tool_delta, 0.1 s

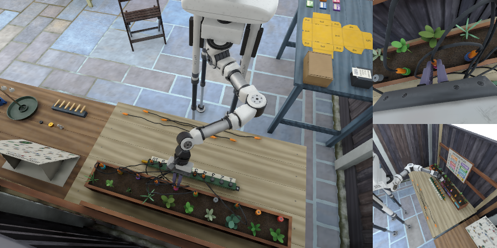R -69 988 259, -21 76 -61, -95 -1 31, 11. Base. Camera 1151, -2 86 51, 100 2 0

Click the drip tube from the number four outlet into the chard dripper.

R495500506500498500489 B500500500
